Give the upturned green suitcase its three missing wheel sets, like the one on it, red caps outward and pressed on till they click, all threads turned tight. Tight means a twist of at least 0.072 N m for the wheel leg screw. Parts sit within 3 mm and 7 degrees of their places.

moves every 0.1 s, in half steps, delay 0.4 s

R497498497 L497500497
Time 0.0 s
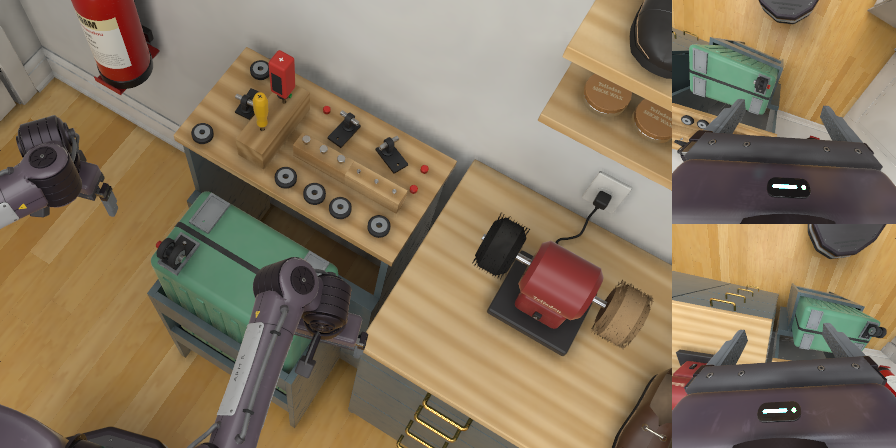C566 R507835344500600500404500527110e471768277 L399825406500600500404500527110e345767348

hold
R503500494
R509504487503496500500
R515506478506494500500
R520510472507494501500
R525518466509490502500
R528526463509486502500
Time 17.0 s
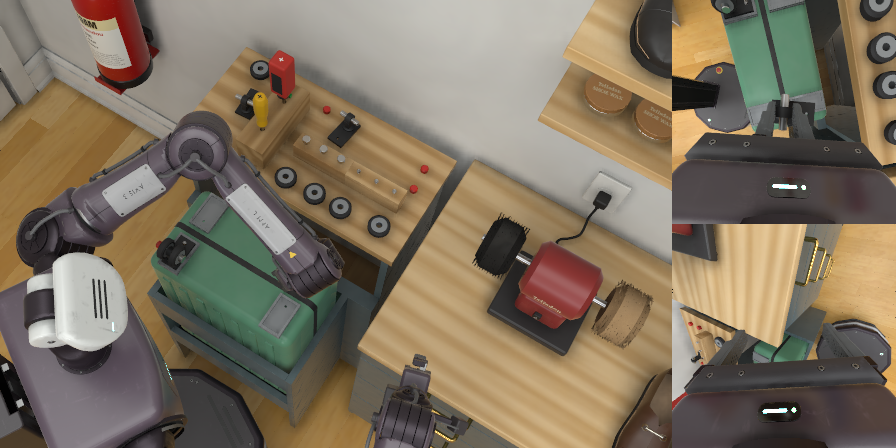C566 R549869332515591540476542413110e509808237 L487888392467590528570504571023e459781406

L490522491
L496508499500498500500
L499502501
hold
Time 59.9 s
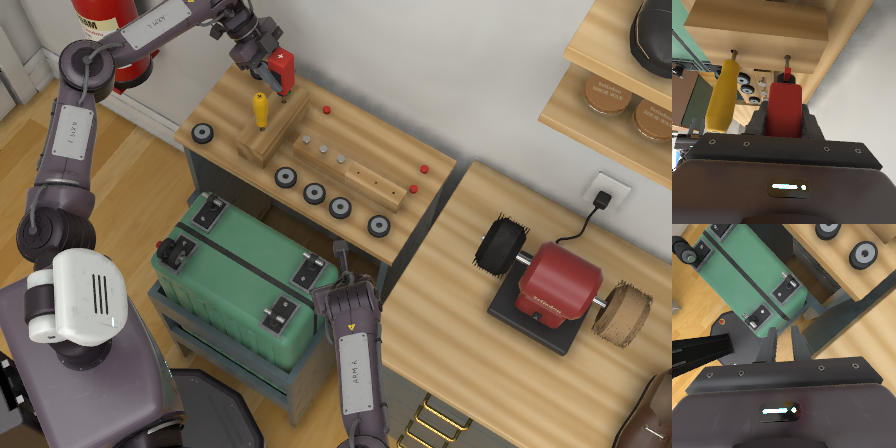C566 R511872381481591538595507532020e520784281 L488855494556575464554500584042e402794454

L538488394503520503500
L541502372503526503500
L538512367502528504500
L535516370500528503500e517504499
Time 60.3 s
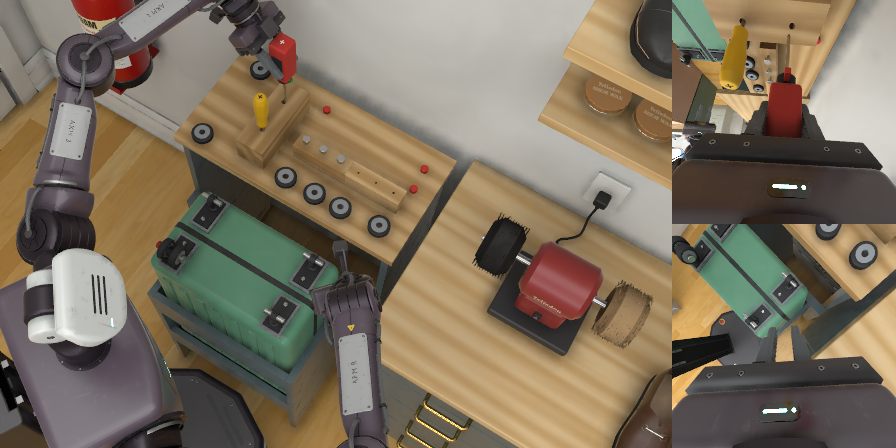C566 R511872381481590538595507532020e520784281 L491842487553576463558499582042e403788453

L528520374500528500500e521502498
L520522380500528500500
L513526385499528501500
L506528389497528500500
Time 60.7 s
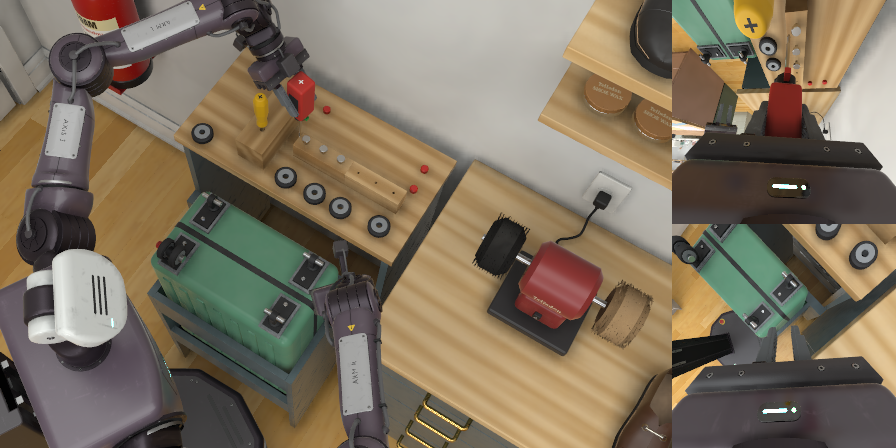C566 R511872381481590538595507532020e520784281 L500843461543578455572500569042e403789453

L500532394497528497500
L491536397496528499500
L483538403496528499500
L479542413496526499500e524514498
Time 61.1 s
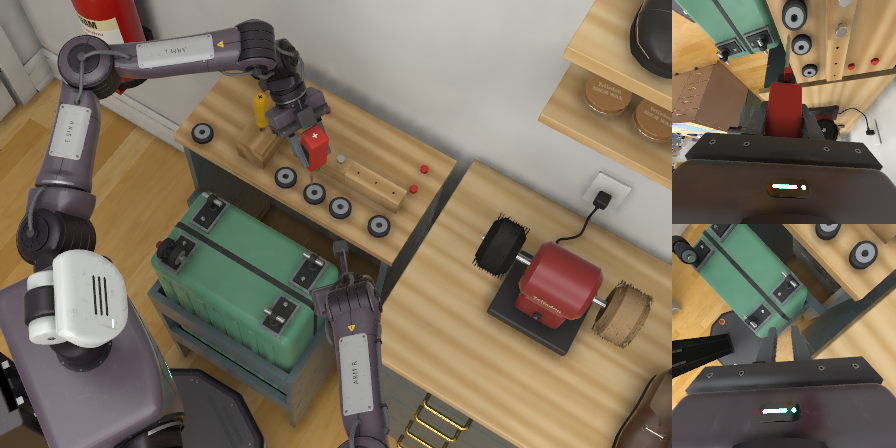C566 R511872381481590538595507532020e520784282 L505849435532579447585501552042e407791453

L478552429496522499500e518514501
L481558447496516499500
L486560468496510499500
L492556485
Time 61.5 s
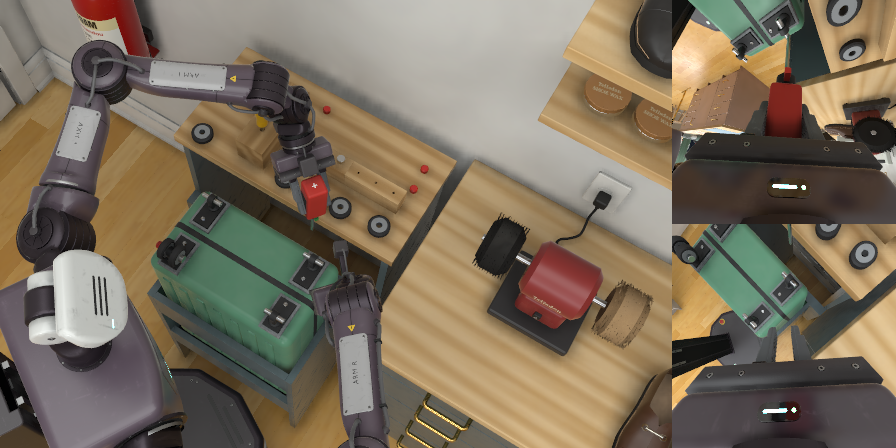C566 R511872381481590538595507532020e520784282 L503858413520577439594501533042e411795453

L496540496
L499522499501500499500
hold
L497500497
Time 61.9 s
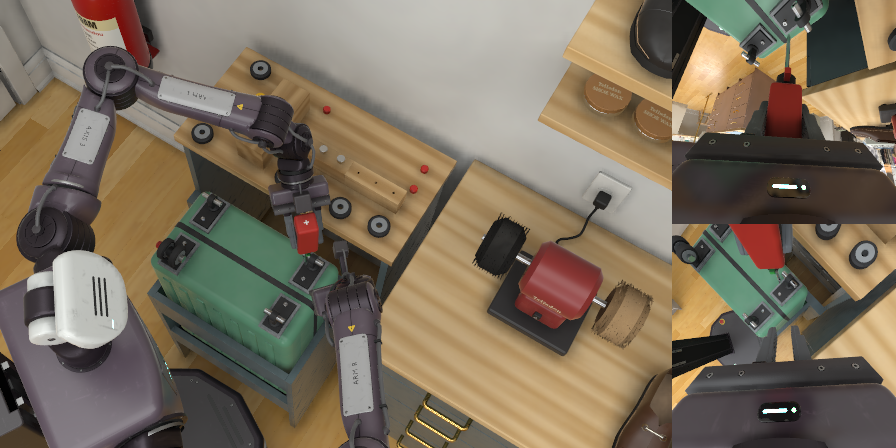C566 R511872381481590538595507532020e520784282 L499872403514575435597501522042e414800453

hold
hold
hold
hold
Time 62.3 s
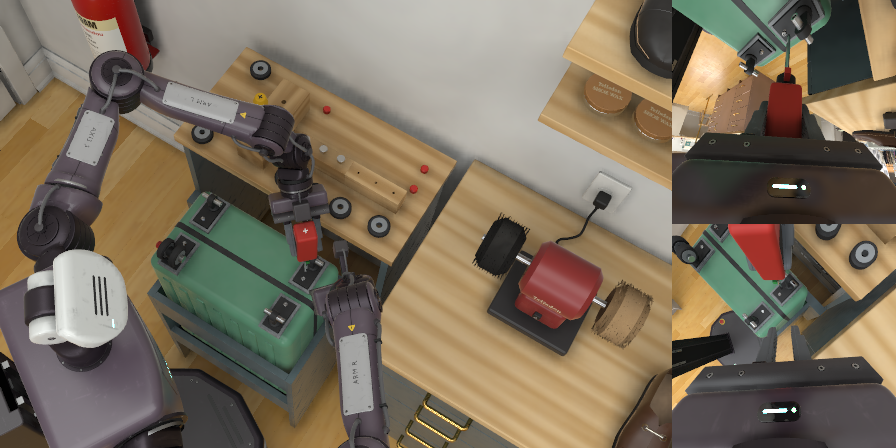C566 R511872381481590538595507532020e520784282 L499876403514575436598500522042e414801453

L499496499
L499496501
hold
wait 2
L495500490
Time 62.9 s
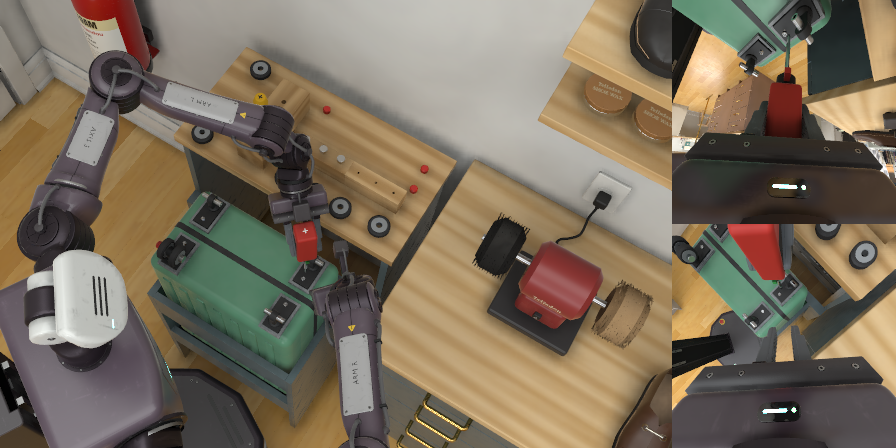C566 R511872381481590538595507532020e520784282 L499876404514575436597500522042e414801453

L492504485
L492506482
L494504483
L497504489
L498502496
